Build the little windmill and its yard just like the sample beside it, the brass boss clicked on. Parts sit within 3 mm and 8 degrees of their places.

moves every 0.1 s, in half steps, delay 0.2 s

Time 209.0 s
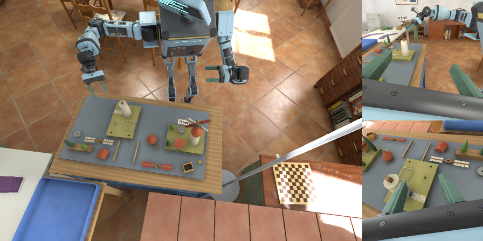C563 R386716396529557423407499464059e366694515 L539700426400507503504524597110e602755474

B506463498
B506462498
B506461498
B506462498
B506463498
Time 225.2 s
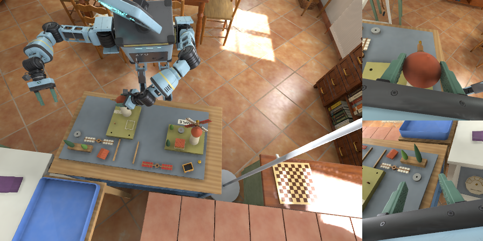C563 R323716382528557423406499466059e306694501 L414723395418550526530500595062e516670427

L499510501
L500508500
L500508500
hold
hold
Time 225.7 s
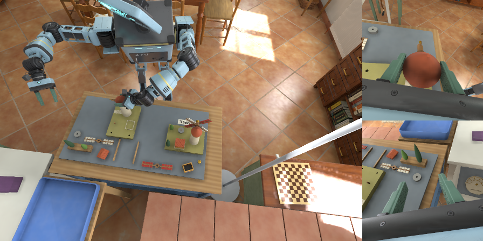C563 R323716382528557423406499466059e306694501 L413725395418550526531500595062e516672426

hold
L499510499
L499520499e496508499
L500522500e494508497
L500514500
L500508500
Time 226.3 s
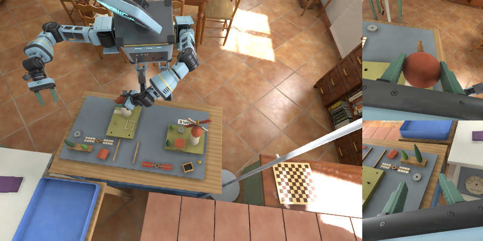C563 R323716382528557423406499466059e306694501 L413728395418550526531500595062e515673426

hold
hold
L500508500500500500512
hold
hold
hold
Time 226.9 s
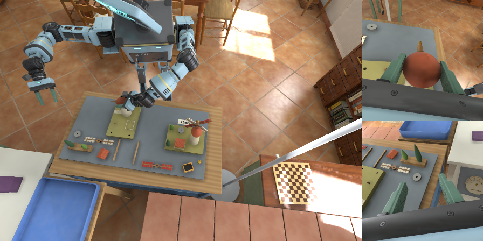C563 R323716382528557423406499466059e306694501 L413730395418550526530500595074e515674426

R501502499 L503496500
R510520490 L515486496
R521540478 L530472490
R532556470 L539458485
R536566466500498500500 L542450488
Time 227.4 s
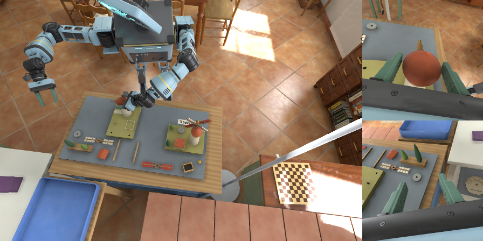C563 R324719380527557423406499466059e305694499 L416728395418550526530500595074e518672426

R539574460 L539442488
R540578458 L535438490e519462515
R540576458 L528444491
R539574460500498500500 L521452493
R533568463 L511472497
